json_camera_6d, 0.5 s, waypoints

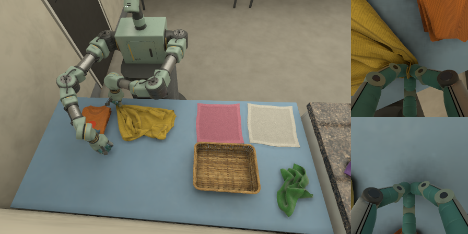R -391 184 1084, 16 49 86, -97 24 5, 0, tips 0 -6 146, 6 5 147, -8 4 147. L -378 -87 1236, -14 48 87, -99 2 -16, 1, tips 0 8 146, 7 -5 148, -8 -4 146. Base. Camera 1835, -7 -49 -87
{"right": {"position": [-0.391, 0.184, 1.084], "rotation": [0.185, 0.837, -0.516, -0.969, 0.242, 0.046], "gripper": 0.000, "thumb": [0.000, -0.006, 0.146], "index": [0.006, 0.005, 0.147], "middle": [-0.008, 0.004, 0.147]}, "left": {"position": [-0.378, -0.087, 1.236], "rotation": [0.093, 0.878, -0.470, -0.986, 0.016, -0.165], "gripper": 0.001, "thumb": [0.000, 0.008, 0.146], "index": [0.007, -0.005, 0.148], "middle": [-0.008, -0.004, 0.146]}, "base": [0.000, 0.000, 0.000]}

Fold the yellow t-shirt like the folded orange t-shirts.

{"right": {"position": [-0.383, 0.168, 1.069], "rotation": [-0.031, 0.863, -0.505, -0.988, 0.050, 0.147], "gripper": 0.044, "thumb": [0.000, -0.030, 0.146], "index": [0.025, 0.016, 0.147], "middle": [-0.025, 0.016, 0.147]}, "left": {"position": [-0.378, -0.087, 1.236], "rotation": [0.099, 0.877, -0.470, -0.986, 0.022, -0.167], "gripper": 0.045, "thumb": [0.000, -0.023, 0.123], "index": [-0.031, 0.018, 0.108], "middle": [0.029, 0.016, 0.110]}, "base": [0.000, 0.000, 0.000]}
